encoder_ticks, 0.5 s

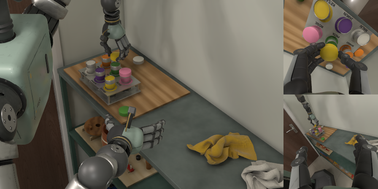R joints 14 39 0 140 -72 10 166, 386 -44 317, 15 94 -30, 97 -19 -13, 126, tips 0 -75 145, 23 74 147, 0 74 147, -23 74 147. L joints 144 31 118 116 22 20 98, 258 612 152, 2 0 -100, -91 42 -2, 42, tips 0 26 144, 23 -24 145, 0 -34 147, -23 -24 145. Torso joints 808. Base. Camera 481 -1030 1122, -6 81 -58, 100 6 -2
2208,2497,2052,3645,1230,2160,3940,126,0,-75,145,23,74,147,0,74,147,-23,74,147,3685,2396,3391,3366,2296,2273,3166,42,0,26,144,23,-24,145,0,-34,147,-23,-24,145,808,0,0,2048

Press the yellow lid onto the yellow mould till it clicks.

2208,2497,2051,3645,1230,2159,3941,126,0,-75,145,23,74,147,0,74,147,-23,74,147,3706,2301,3413,3565,2298,2162,3121,28,0,0,133,23,-10,141,0,-7,140,-23,-12,141,808,0,0,2048
